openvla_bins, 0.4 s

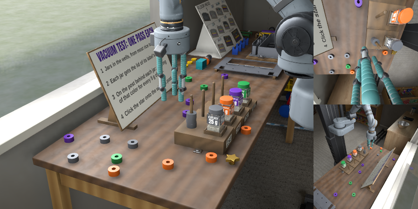R 50 -30 1095, 4 91 41, 94 -17 28, 43. Base. Camera 590, -4 -91 -42

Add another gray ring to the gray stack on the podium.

72 176 138 128 128 128 86 128 128 128
